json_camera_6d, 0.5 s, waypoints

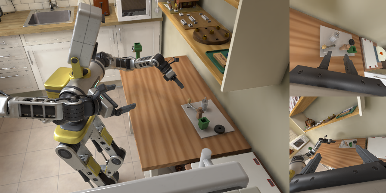R -85 0 913, 66 -20 72, 67 59 -45, 110. L 220 -66 1465, 68 71 18, -2 26 -97, 39. Base. Camera 1854, -2 -79 -62
{"right": {"position": [-0.085, 0.000, 0.913], "rotation": [0.334, -0.779, -0.530, 0.669, 0.592, -0.449], "gripper": 0.110}, "left": {"position": [0.220, -0.066, 1.465], "rotation": [0.730, -0.655, -0.193, -0.022, 0.260, -0.965], "gripper": 0.039}, "base": [0.000, 0.000, 0.000]}

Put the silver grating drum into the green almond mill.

{"right": {"position": [-0.085, 0.000, 0.913], "rotation": [0.334, -0.779, -0.530, 0.670, 0.592, -0.448], "gripper": 0.110}, "left": {"position": [0.341, -0.028, 1.451], "rotation": [0.720, -0.689, 0.079, 0.496, 0.432, -0.753], "gripper": 0.039}, "base": [0.000, 0.000, 0.000]}
